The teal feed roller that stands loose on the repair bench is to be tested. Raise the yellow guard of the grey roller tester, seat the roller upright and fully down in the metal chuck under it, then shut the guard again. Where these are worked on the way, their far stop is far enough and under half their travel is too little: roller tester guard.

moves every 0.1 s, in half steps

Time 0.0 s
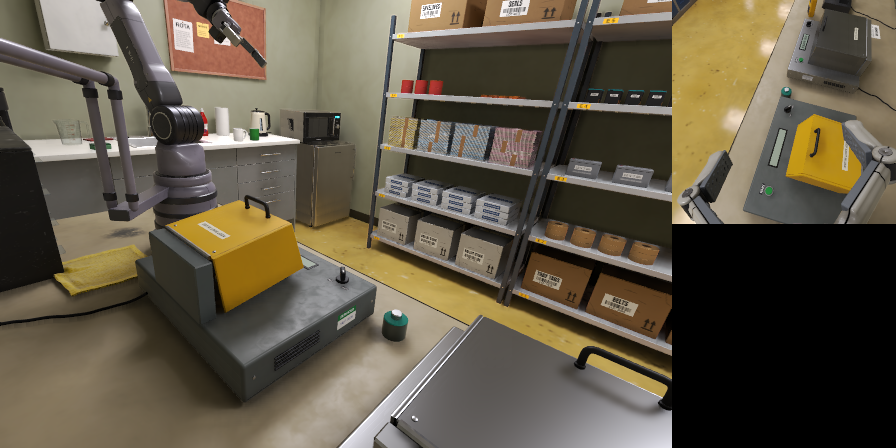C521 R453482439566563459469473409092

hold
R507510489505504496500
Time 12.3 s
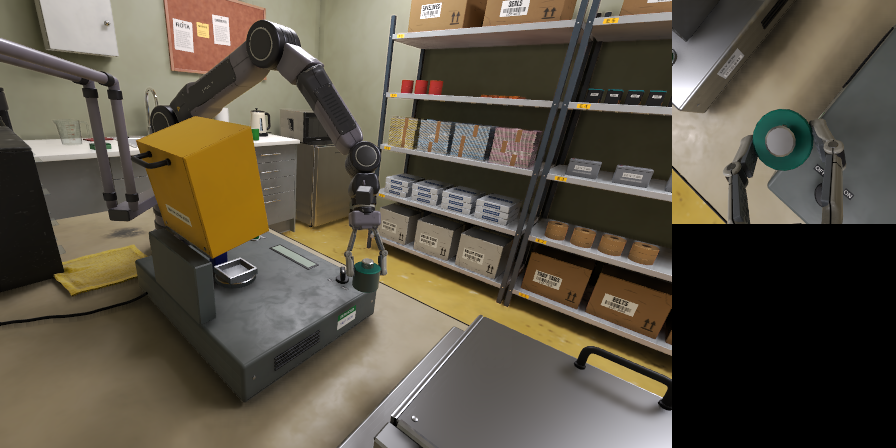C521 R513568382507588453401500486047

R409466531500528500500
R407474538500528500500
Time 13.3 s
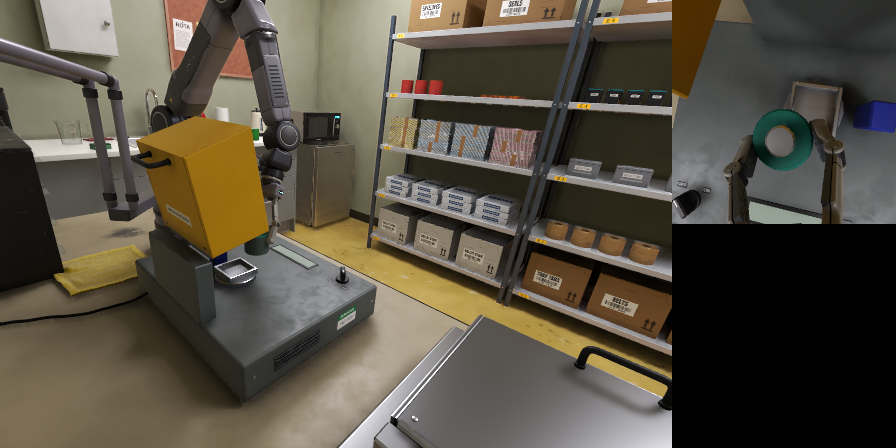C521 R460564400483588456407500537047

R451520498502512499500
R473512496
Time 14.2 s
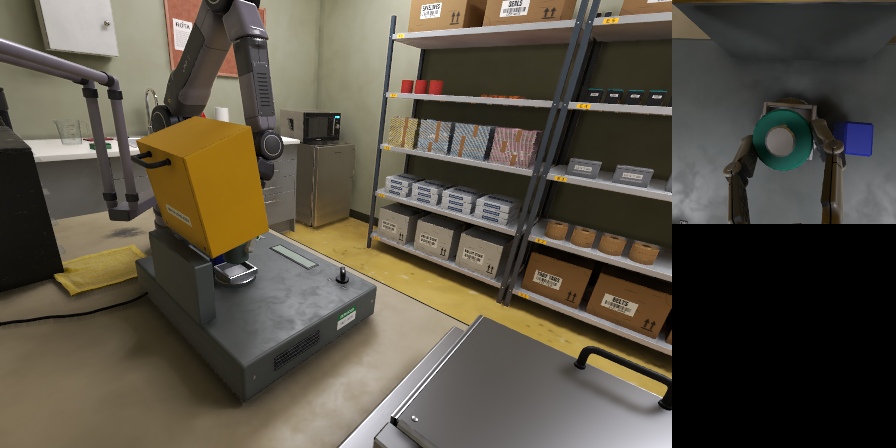C521 R453568398480589458409500542047

R499518496
R499522498
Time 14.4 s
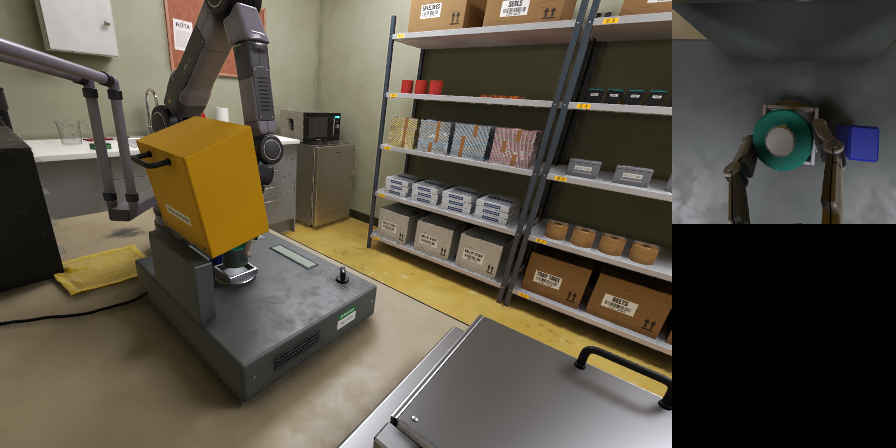C521 R452570397480588458410500543047

R500526500
R500526500
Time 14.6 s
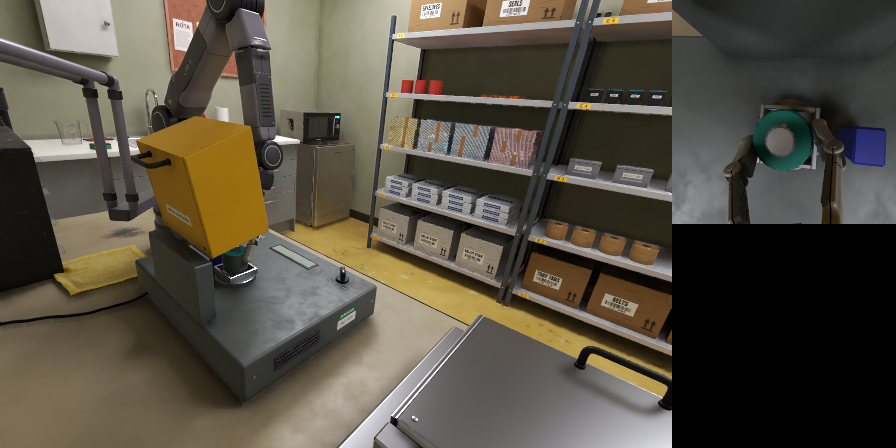C521 R452573397480588458410500543047

R500524500
R500518500
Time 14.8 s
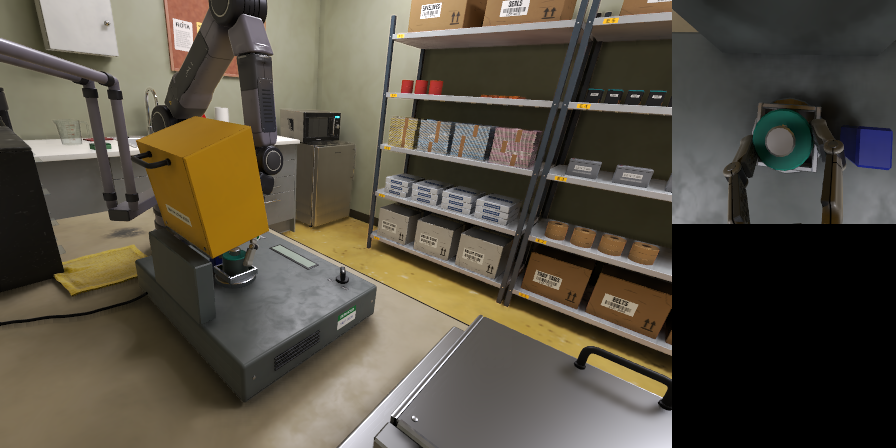C521 R452575397480588458410500543047

hold
hold
R500512500
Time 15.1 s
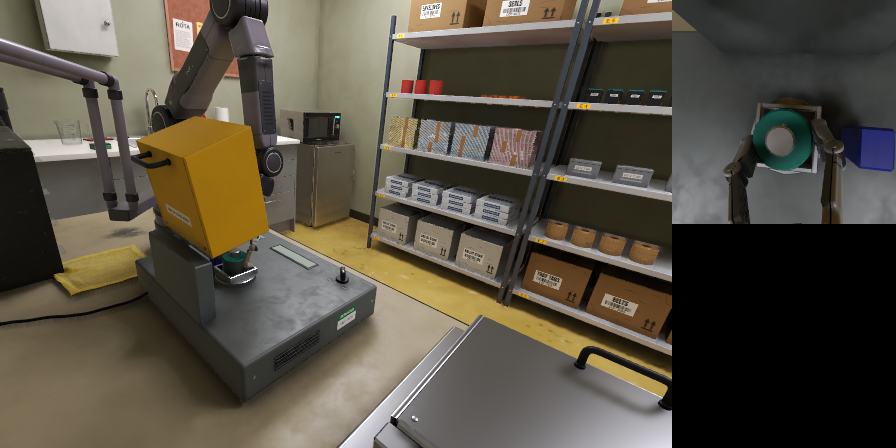C521 R452575397480588458410500543047

R500514500
R500516500
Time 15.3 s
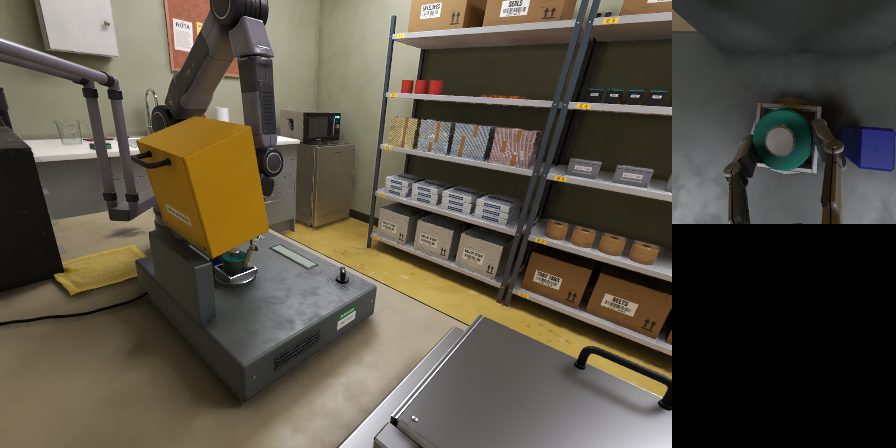C521 R452575397480588457410500543047

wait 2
R500510500
R500504500502500499513
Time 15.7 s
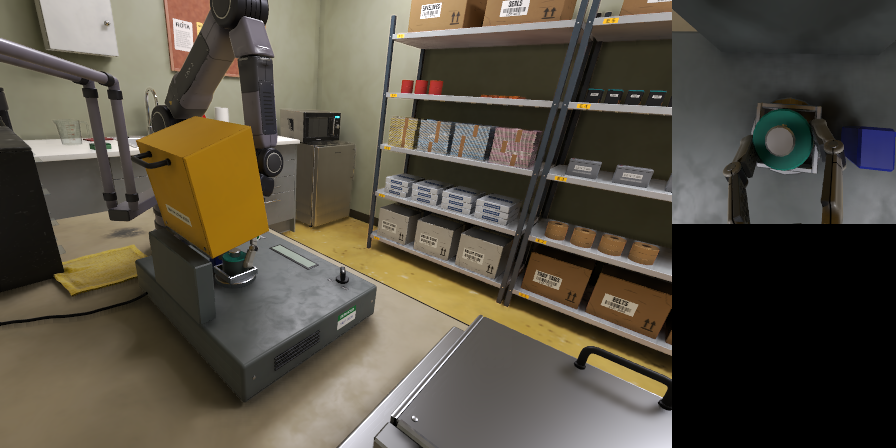C521 R452575397480588457410500543047

hold
R500502500
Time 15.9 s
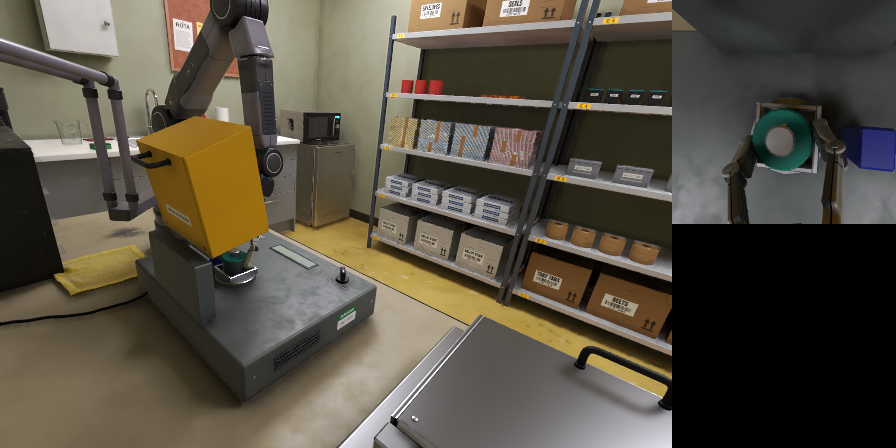C521 R452576397480588458410500543052

hold
hold
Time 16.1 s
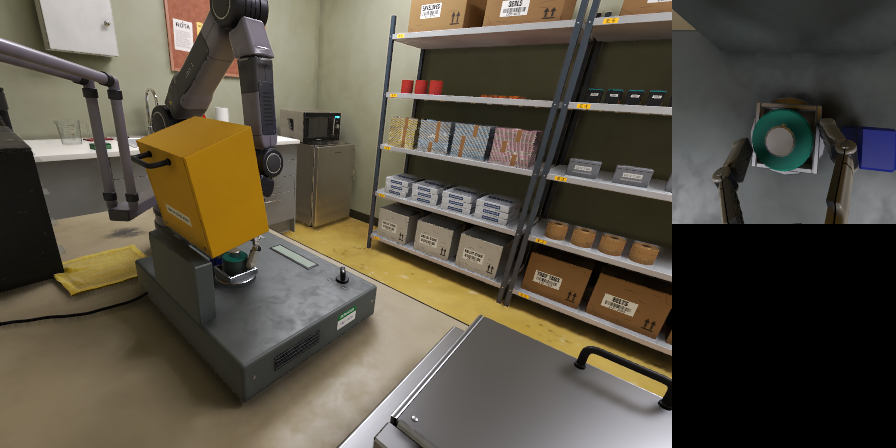C521 R452576397480588458410500543060

hold
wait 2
R511482515498500501500
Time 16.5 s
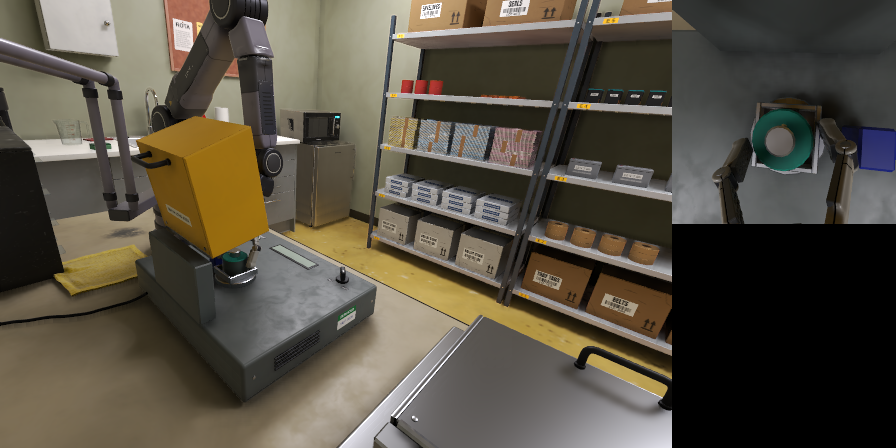C521 R452576397480589458410500543060

R520458529
R524432534492502503500
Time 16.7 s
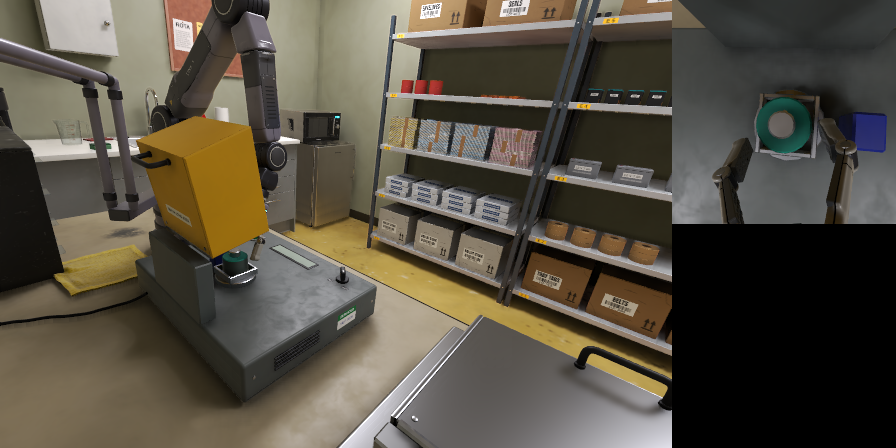C521 R455571400480588457410500543060

R522410533489506504500
R516398528489510506500
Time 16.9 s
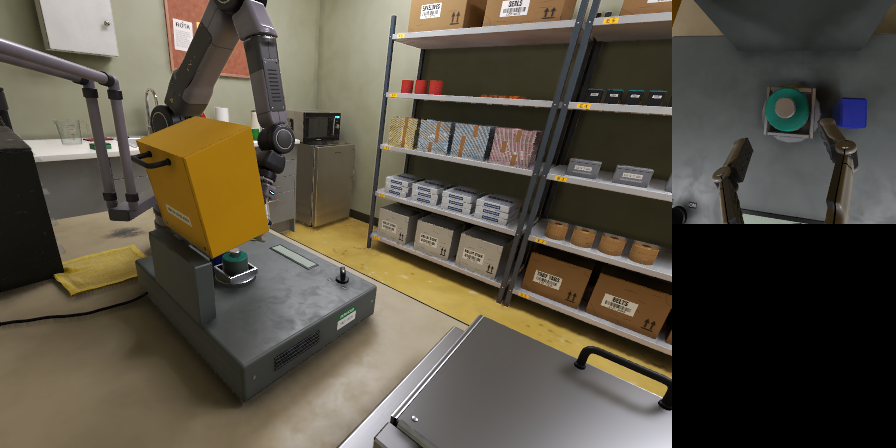C521 R457562404478586454411501545060

R510394524493512504500
R503392516497512503500
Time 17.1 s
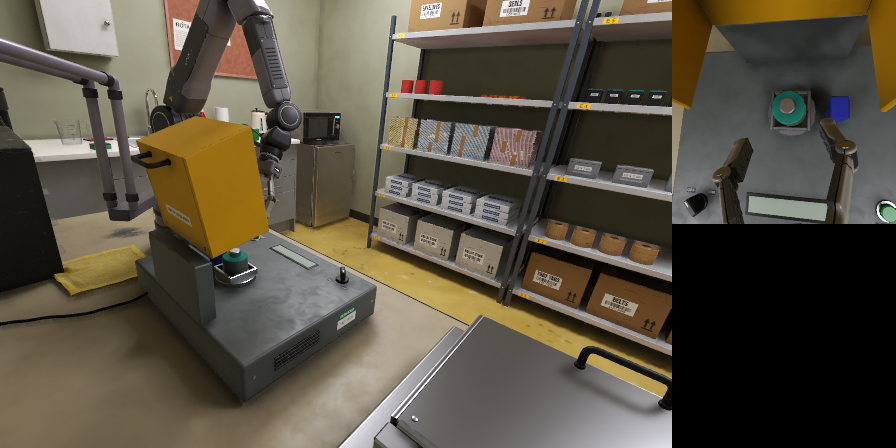C521 R458550407474584452413501549060

R501392504499512503532
R497394492499512503500
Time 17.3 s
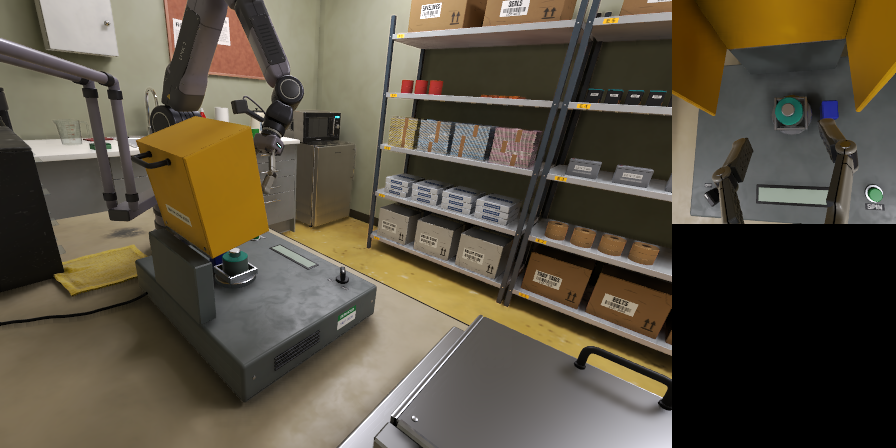C521 R458538407472583453415501552061

R495394485501512502500
R489394480503510501500
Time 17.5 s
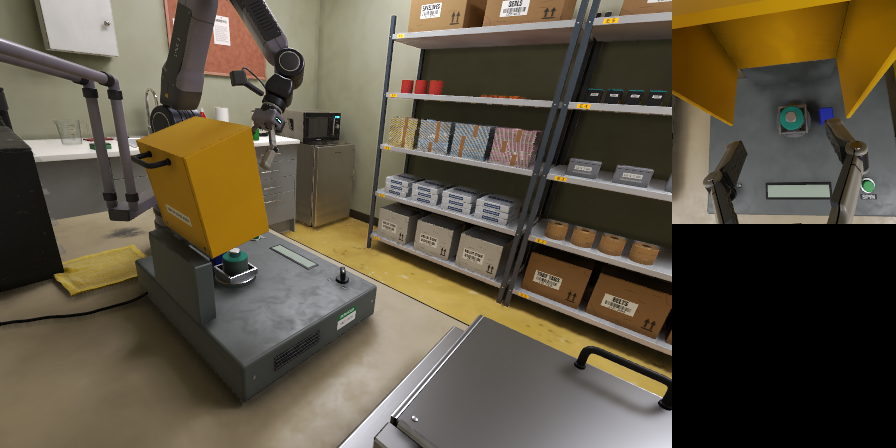C521 R458526406469583454417500556074

R483396474503510501500
R470408462502512499500
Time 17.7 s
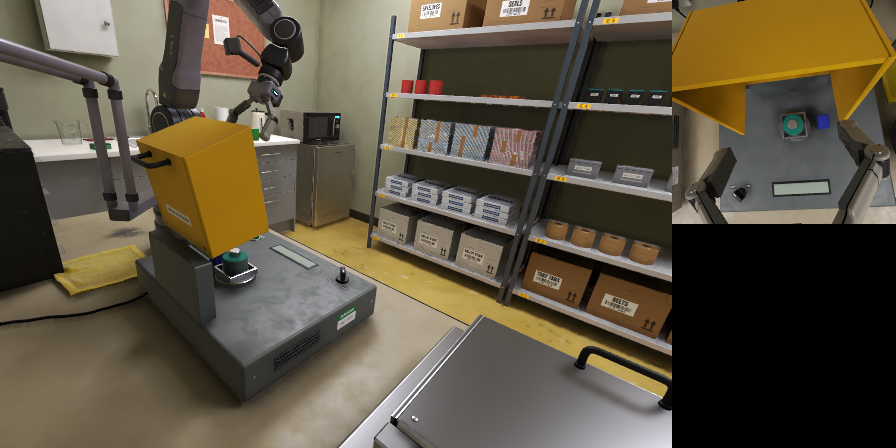C521 R456514403467584456419499559090

R455426450503512497500
R441460433503508497500
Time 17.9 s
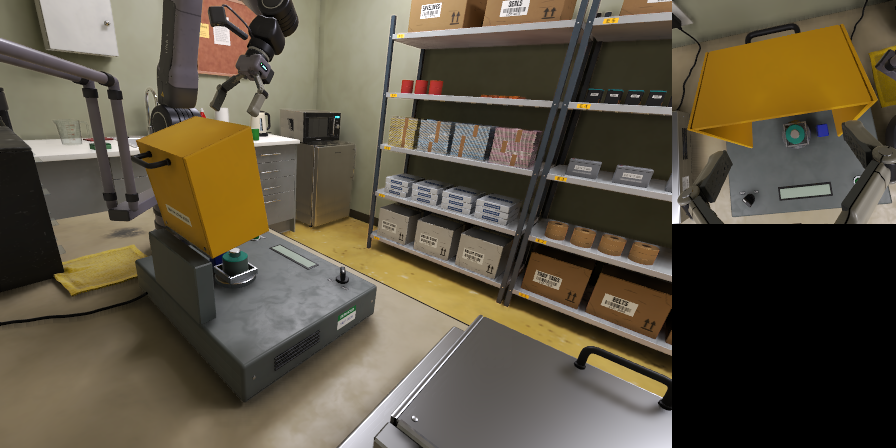C521 R451506398466585459422499563092

R434494423503506497500
R433522419503506497500
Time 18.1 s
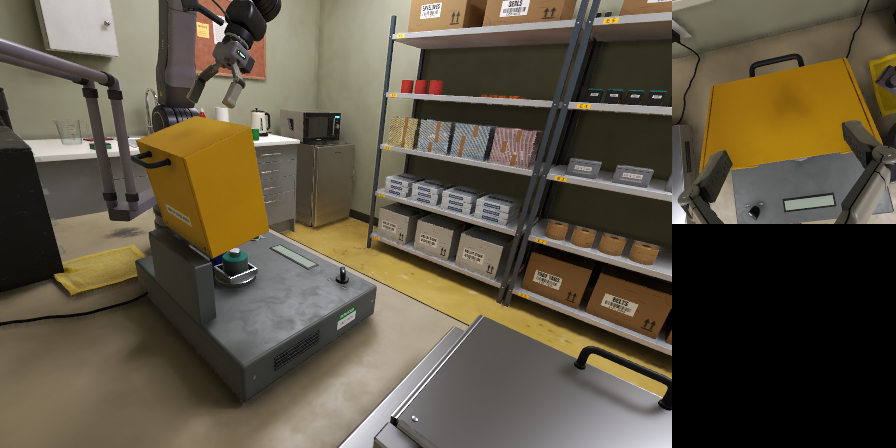C521 R444505389467586461424499565092

R436540423503506497500
R441554433503506497500
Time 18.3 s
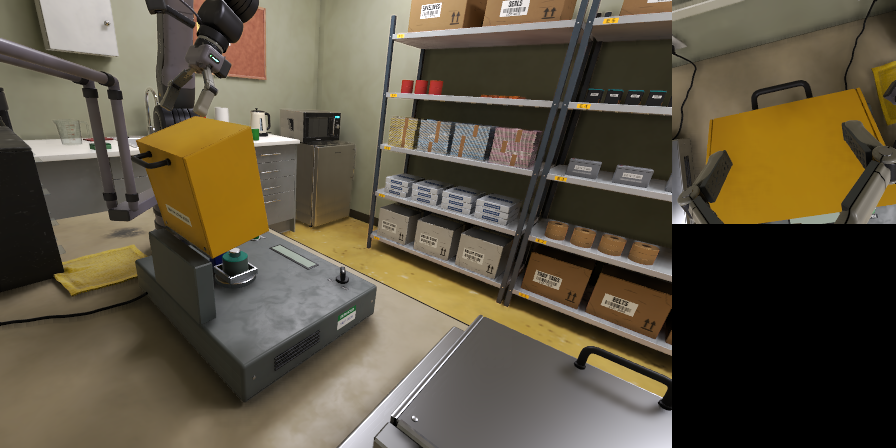C521 R436509381467587463425500567092

R452562445503506497500
R468558462
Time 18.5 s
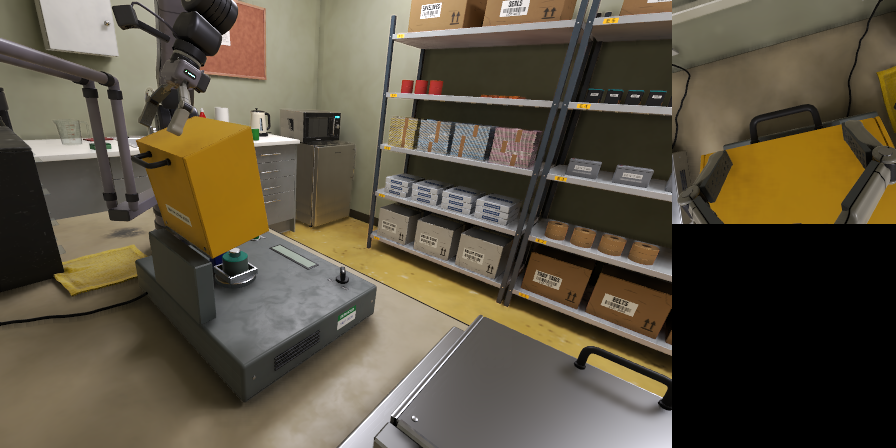C521 R432514376467588465427499568092

R483548480501500497500
R490540491
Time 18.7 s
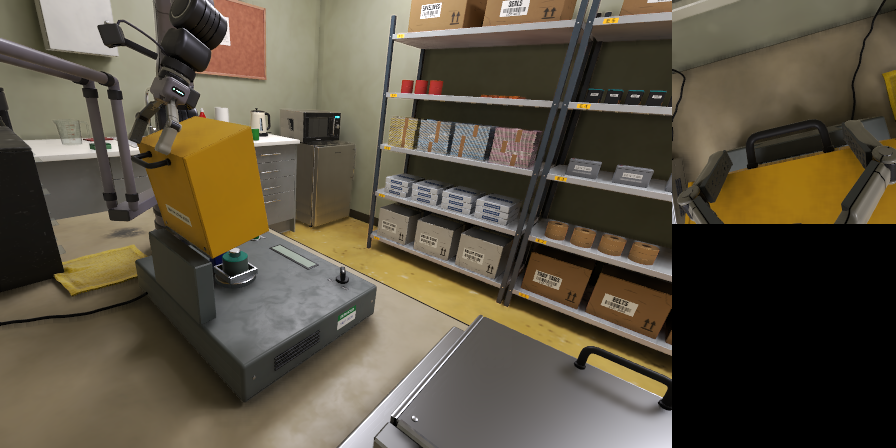C521 R429521372468588466427500568092

R493534492500500500468
R496522495
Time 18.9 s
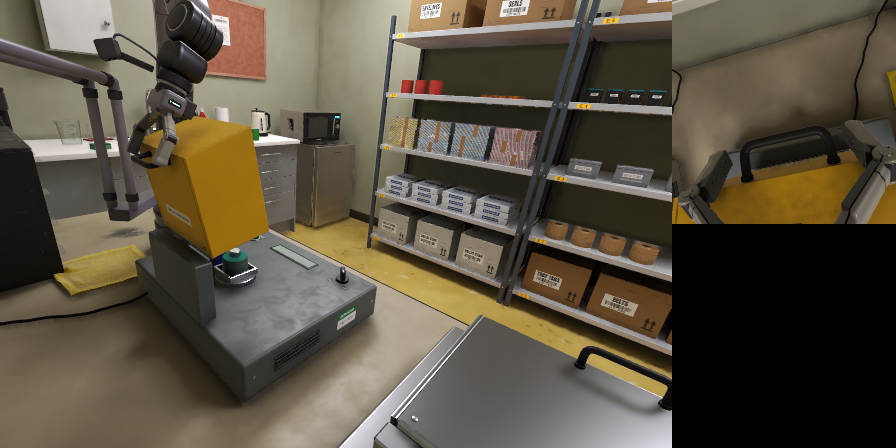C521 R428525371468588466427500568091

hold
R500502500
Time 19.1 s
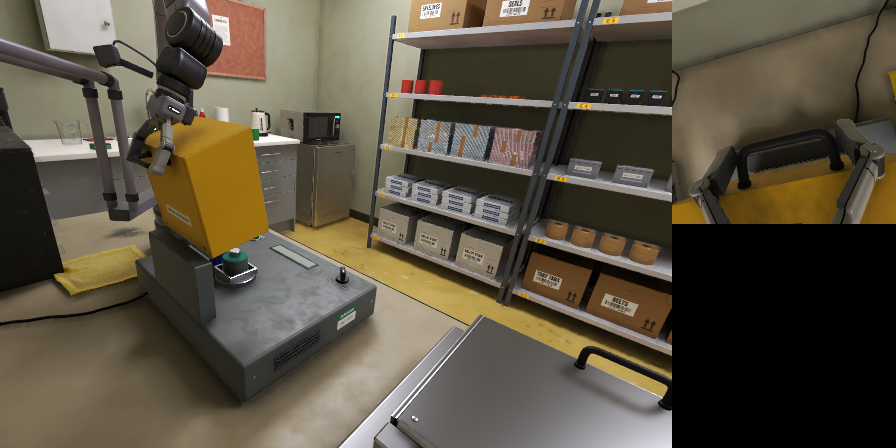C521 R428526371468588466427500568079

hold
hold
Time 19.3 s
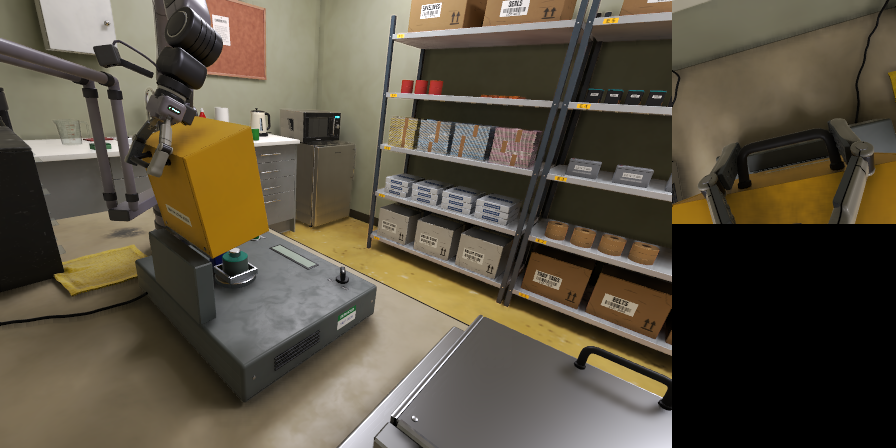C521 R428526371468588466427500568075

R518496521495500504500
R539492542492500507500
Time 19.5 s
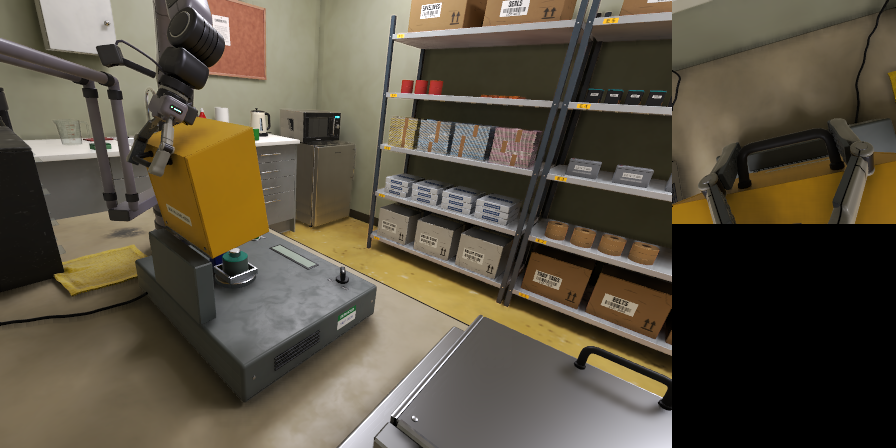C521 R429525373467587465427500568074

R557498561491500510500
R569510574489500510500
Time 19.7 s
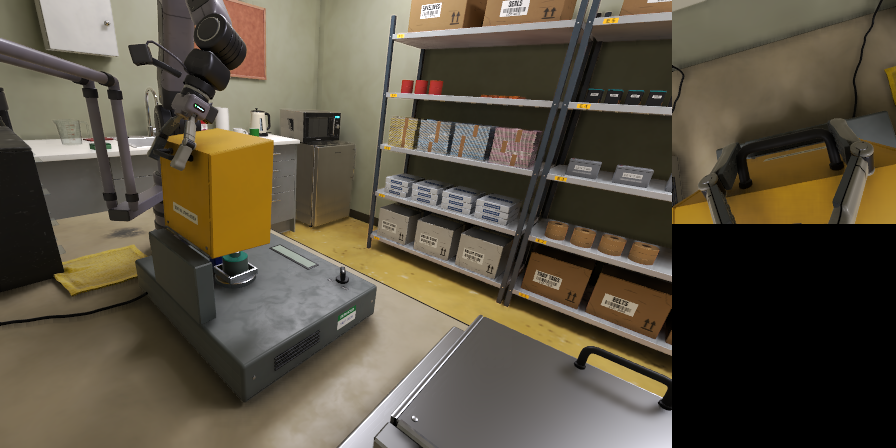C521 R435525379464585462427500568075

R572528577489500510500
R569544574490500508500
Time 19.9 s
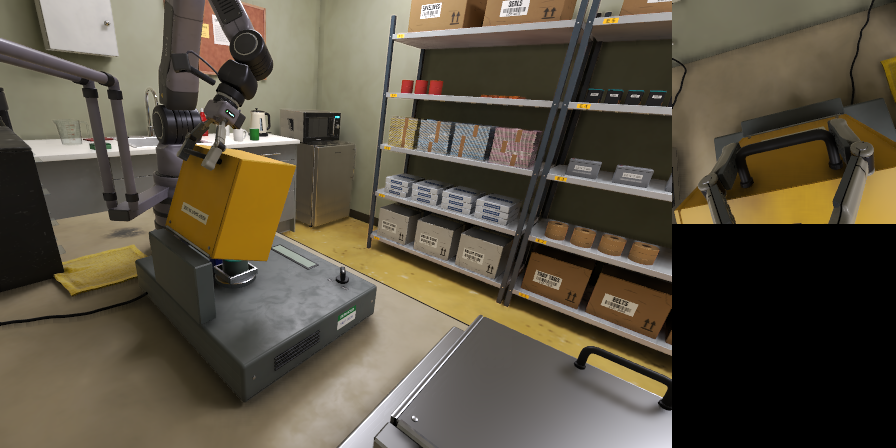C521 R443527387460582458427500569075

R563560567494500506500
R554574560494500506500
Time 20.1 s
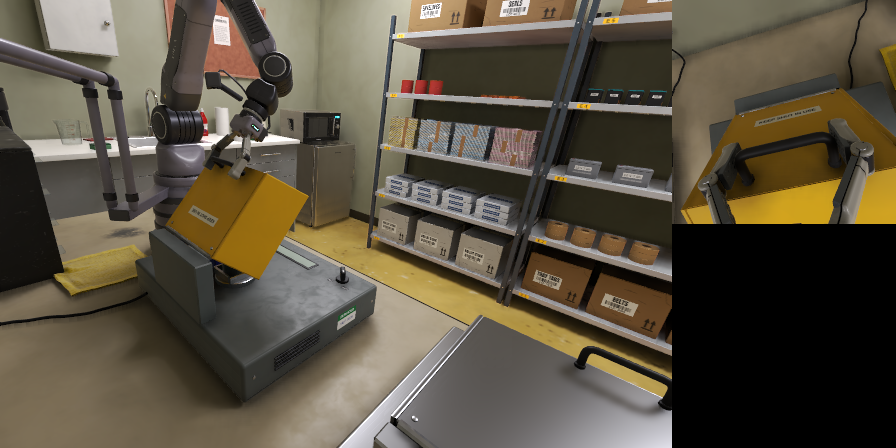C521 R450533395458579456427500569075

R544586548496500506500
R534592537497500503500
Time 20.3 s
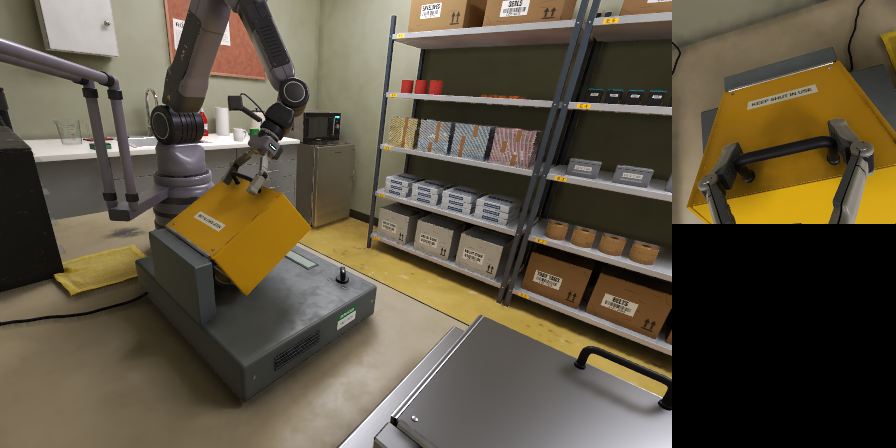C521 R456542400457577454428500569075

R521578525
R511560513
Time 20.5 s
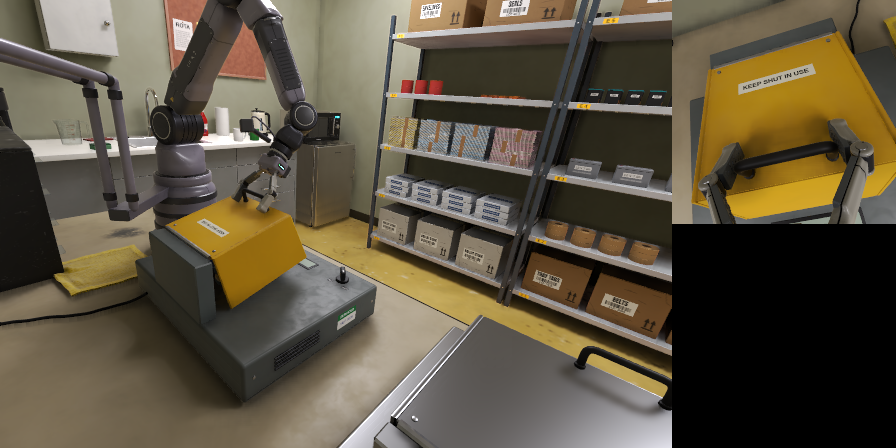C521 R458550403456577453428501569074

R504536507
R501518502
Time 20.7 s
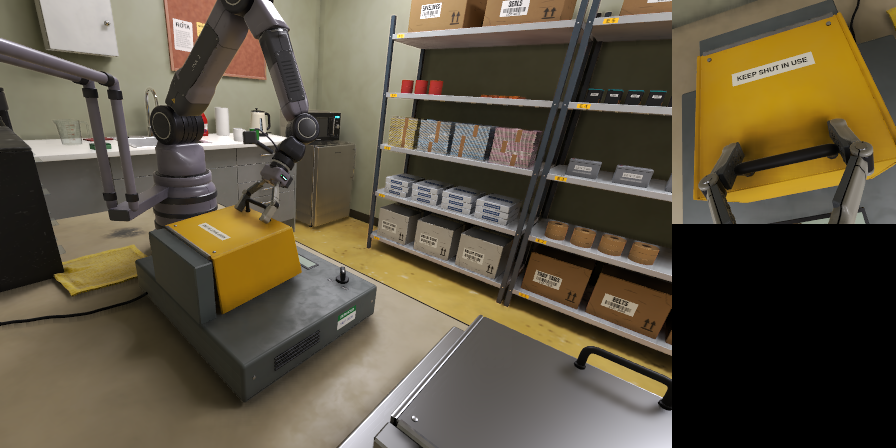C521 R459555404456577453428501569074

R501510502
R501506502501500502500
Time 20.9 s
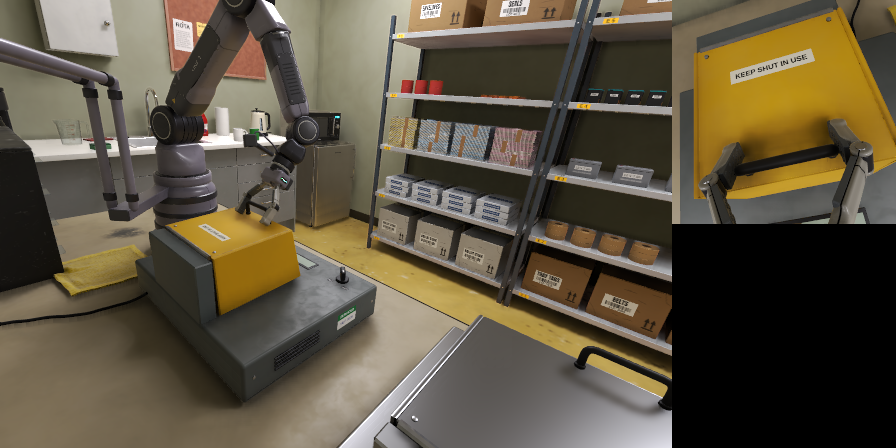C521 R459556404456577453427501569074

R500506500
R500506500
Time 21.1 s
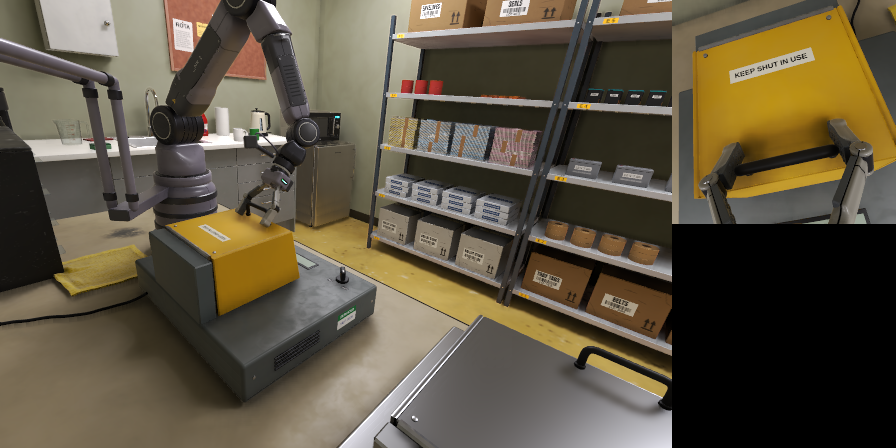C521 R459556404456577453427501569074

R500504500
R500504500
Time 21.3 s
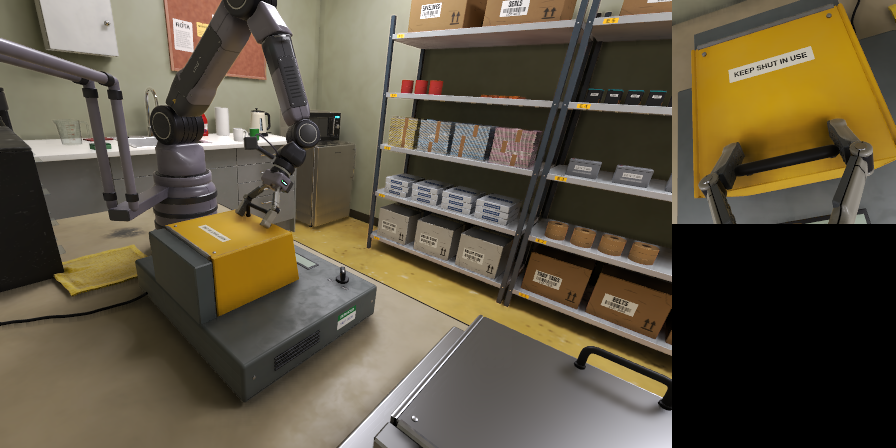C521 R459557404456577453427501569074

hold
hold
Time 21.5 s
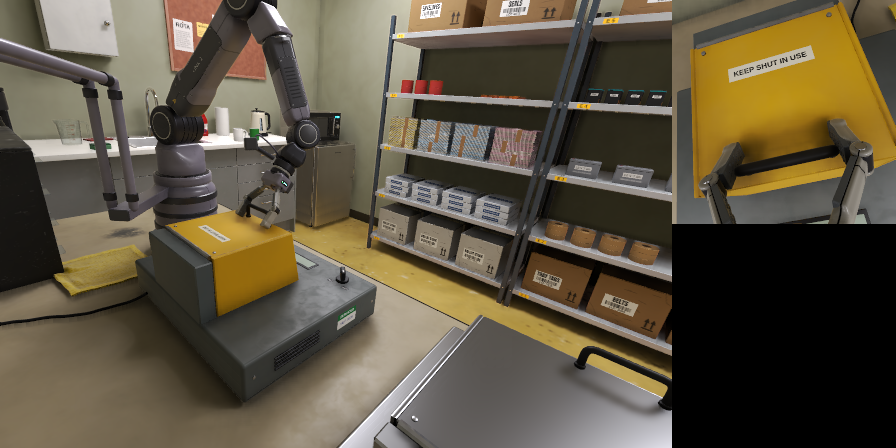C521 R459557404456577453427501569074

R500502500501500502518
hold
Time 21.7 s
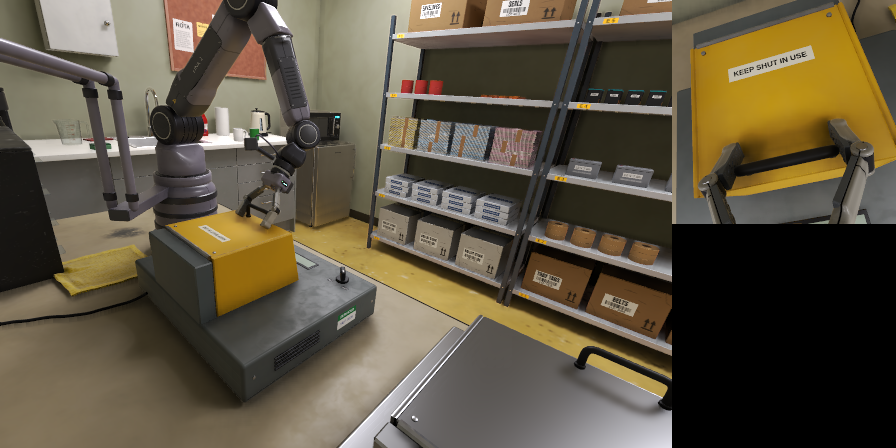C521 R459557404456576453427500569075

hold
hold
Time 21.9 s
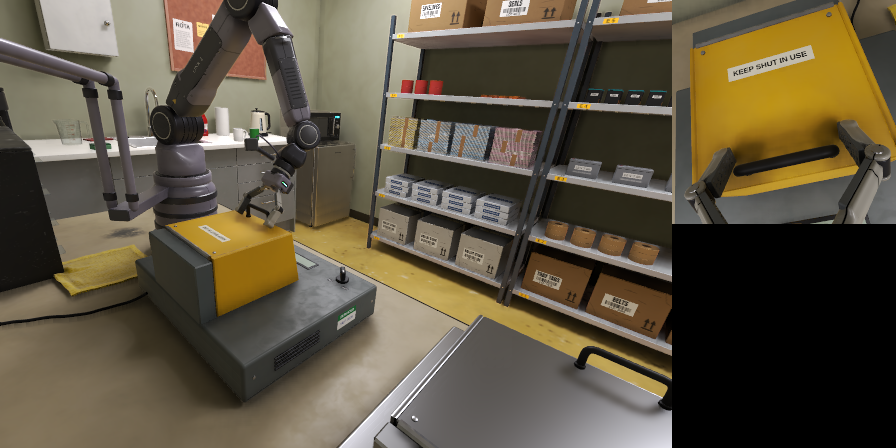C521 R459557404456576453427500569090

hold
hold
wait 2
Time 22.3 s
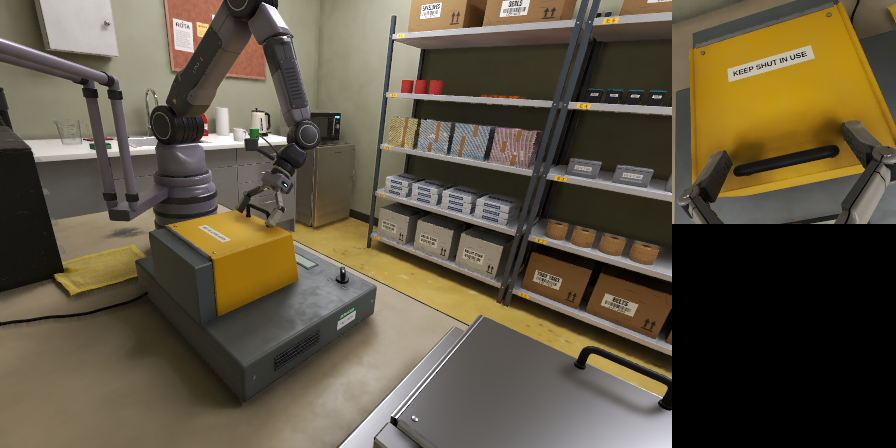C521 R459557404455576453427500569092

R506466506
R511436513
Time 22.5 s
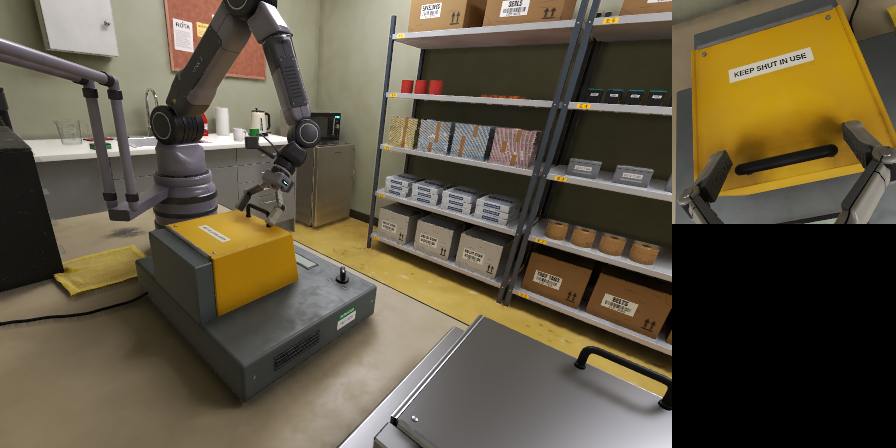C521 R460554404455576453428500569092

R513428514
R512438511
